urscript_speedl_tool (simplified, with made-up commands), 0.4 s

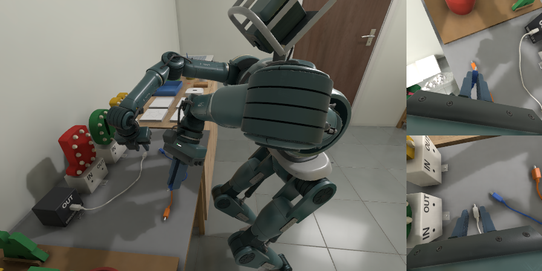R -254 433 635, 0 87 50, 100 0 -1, 27. L -93 384 392, -34 87 -36, -73 0 69, 12. Base. Camera 481, -2 52 85, 100 4 0

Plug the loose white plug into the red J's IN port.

right: speedl(in_tool([-0.031, 0.001, 0.054, 0.00, 0.00, 0.00]), a=5)
right: rq_move(193)
left: speedl(in_tool([0.000, 0.000, 0.000, 0.00, 0.00, 0.00]), a=5)
left: rq_move(255)
set_base([0.000, 0.000, 0.000])
